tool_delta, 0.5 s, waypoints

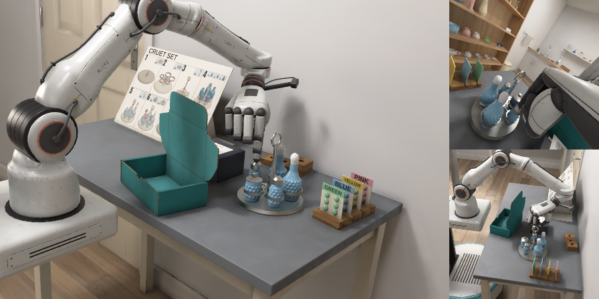R 118 479 1274, 5 94 -33, -20 -32 -93, 0, tips 29 63 114, 25 68 177, 8 62 105, -14 57 94, -31 55 85. Base. Camera 1388, 3 35 94, 100 -8 0

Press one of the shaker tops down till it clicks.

R498498515500500500500t500500500i500499499m500500500r500500500l500500500 B500500500
